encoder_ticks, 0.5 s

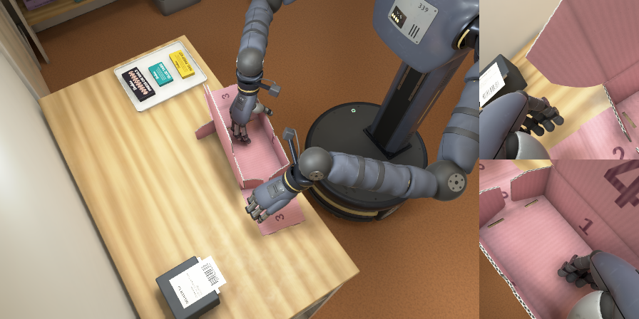R joints 56 25 -59 89 58 -84 45, 543 -58 820, -42 15 -90, 90 22 -38, 89, tips 15 -5 124, 21 99 125, 4 99 125, -12 99 122, -28 99 105. L joints 59 32 -53 81 49 -73 28, 660 173 860, -9 -5 -100, -98 18 8, 60, tips 15 -10 125, 21 -85 126, 4 -84 125, -12 -85 121, -28 -87 109. Torso joints 634. Base. Camera 938 506 1891, -24 -41 -88, -86 52 -1
2689,2337,1379,3057,2713,1094,2558,89,15,-5,124,21,99,125,4,99,125,-12,99,122,-28,99,105,2723,2408,1450,2966,2605,1217,2364,60,15,-10,125,21,-85,126,4,-84,125,-12,-85,121,-28,-87,109,634,0,0,2048

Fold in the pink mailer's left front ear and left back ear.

2688,2337,1380,3061,2710,1093,2560,86,14,-2,124,21,99,125,4,99,125,-14,96,123,-28,99,105,2722,2409,1450,2969,2602,1218,2367,61,15,-10,125,21,-85,126,4,-84,125,-13,-85,121,-28,-87,109,633,0,0,2048
